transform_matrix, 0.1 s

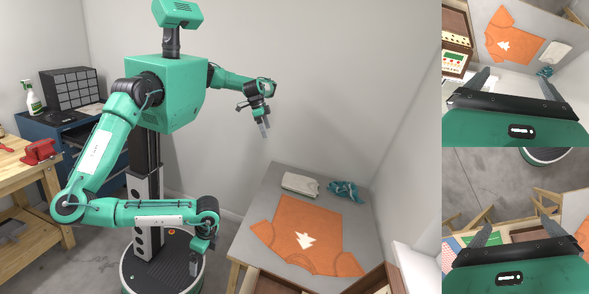R 464 -389 1043, 0 0 -100, 0 100 0, 110. L 477 172 1312, 47 7 -88, -15 99 0, 110. Base. Camera 673 -859 1740, -33 82 -47, 90 42 10
right matrix: -1.000 0.000 -0.003 0.464 0.000 1.000 0.001 -0.389 0.003 0.001 -1.000 1.043; gripper: 0.110
left matrix: -0.870 -0.151 0.469 0.477 -0.134 0.988 0.070 0.172 -0.474 -0.002 -0.881 1.312; gripper: 0.110
base: 0.000 0.000 0.000

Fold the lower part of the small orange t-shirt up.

right matrix: -0.999 -0.043 -0.004 0.471 -0.043 0.999 0.002 -0.383 0.004 0.002 -1.000 1.044; gripper: 0.070
left matrix: -0.881 -0.104 0.462 0.483 -0.087 0.995 0.057 0.173 -0.466 0.010 -0.885 1.306; gripper: 0.070
